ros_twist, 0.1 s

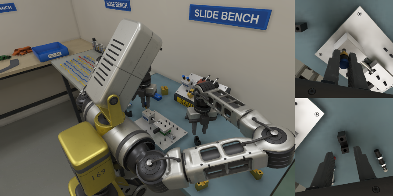R 373 -127 87, 0 0 -100, 84 -54 0, 34. L 307 163 108, 0 0 -100, 52 -86 0, 14. Base. Camera -136 -461 659, 49 67 -55, 78 -62 -6

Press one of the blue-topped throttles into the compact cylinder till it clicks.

right_twist: {linear: {x: 0.000, y: 0.000, z: 0.000}, angular: {x: 0.00, y: 0.00, z: 0.00}}
right_gripper: {position: 0.034}
left_twist: {linear: {x: -0.003, y: -0.006, z: -0.008}, angular: {x: 0.00, y: 0.00, z: 0.00}}
left_gripper: {position: 0.000}
cmd_vel: {linear: {x: 0.000, y: 0.000}, angular: {z: 0.00}}
